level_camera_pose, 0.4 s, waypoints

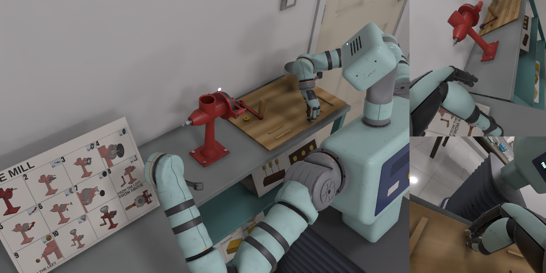R 416 934 1162, 0 100 0, 26 0 -97, 7, tips 12 28 104, 20 48 105, 6 48 105. L -73 796 679, 0 100 0, -1 0 -100, 81, tips 13 10 103, 18 -89 104, 3 -89 105. Base. Camera 1779, 0 67 75, 100 0 0
R604733540500600500526500403007t500500500i500500500m500500500 L482699420500600500499500400081t500500500i500500500m500500500 B500500500

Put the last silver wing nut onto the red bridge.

R604733540500600500526500403000t501508498i499496499m499497499
